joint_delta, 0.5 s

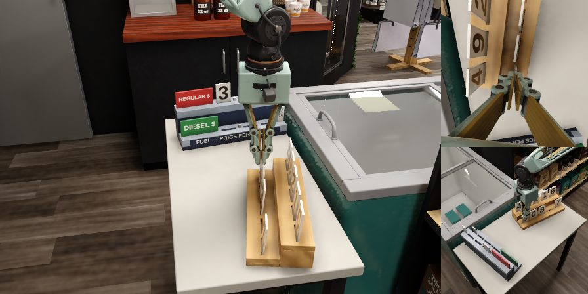R joints -15 51 88 0 41 -63, 878 226 97, 0 0 -100, -98 21 0, 3. Torso joints 159. Camera 646 -642 668, 12 84 -52, 99 -16 -2

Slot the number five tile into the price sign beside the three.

R495482492500526505497
